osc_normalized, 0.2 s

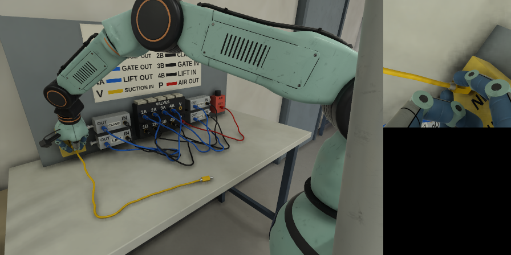R 667 332 78, 44 -1 -90, 90 0 44, 27, tips 0 29 103, 16 9 148, -15 8 148. Base. Camera -83 405 413, 72 -58 -37, -63 -78 -1

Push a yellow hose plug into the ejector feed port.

[0.000, 0.000, 0.000, 0.000, 0.000, 0.000, 0.79, 0.000, 0.000, 0.000, -0.037, -0.019, -0.006, 0.037, -0.021, -0.009, 0.000, 0.000, 0.000]
